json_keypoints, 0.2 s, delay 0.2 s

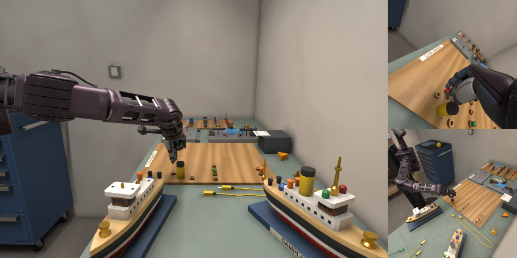R 422 -477 71, 7 0 -100, 82 56 5, 4, tips 12 30 105, 21 49 106, 5 45 105, -8 34 51, -18 33 46. Base. Camera -98 -955 357, 77 58 -26, 60 -80 -1
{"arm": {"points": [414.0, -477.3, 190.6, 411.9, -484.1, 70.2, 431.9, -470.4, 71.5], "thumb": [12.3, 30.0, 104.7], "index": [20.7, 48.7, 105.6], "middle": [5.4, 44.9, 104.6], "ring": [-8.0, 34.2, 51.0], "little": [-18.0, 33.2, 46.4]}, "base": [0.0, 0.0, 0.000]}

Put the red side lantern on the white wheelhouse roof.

{"arm": {"points": [351.8, -508.5, 249.9, 350.7, -514.0, 129.6, 368.8, -505.6, 130.7], "thumb": [13.4, 35.8, 102.9], "index": [19.5, 44.9, 104.9], "middle": [5.6, 44.6, 104.7], "ring": [-8.0, 34.2, 50.8], "little": [-17.8, 33.5, 46.1]}, "base": [-0.1, -0.1, 0.000]}
